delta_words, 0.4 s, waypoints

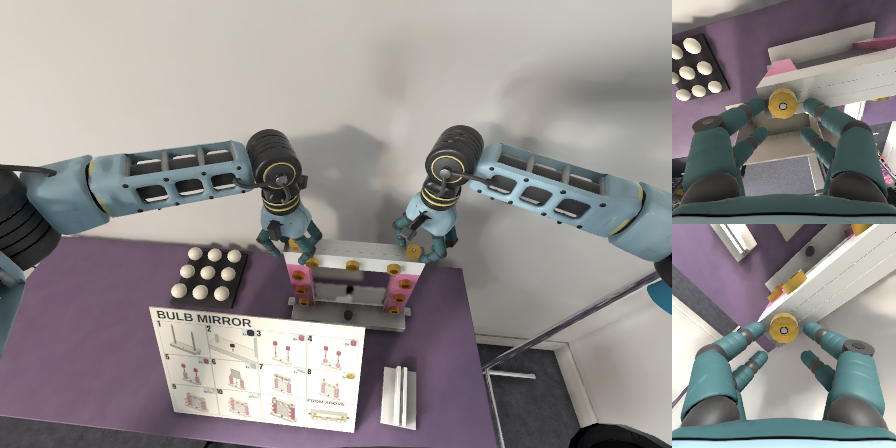R 170 487 327, 0 100 -1, -72 1 69, 39, tips 19 -28 131, 19 28 131, -19 28 131, -19 -27 131. L -88 487 317, 0 100 -1, 95 -1 -31, 39, tips 19 28 131, 19 -28 131, -19 -27 131, -19 27 131. Base. Head -2 52. Camera 1547, 0 79 61, 100 0 0

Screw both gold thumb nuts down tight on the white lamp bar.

R right 0 tipaway 0 close 21t500512500i500487500m500488500r500512500 L close 19t499489500i500512500m500511500r500489500 B500500500
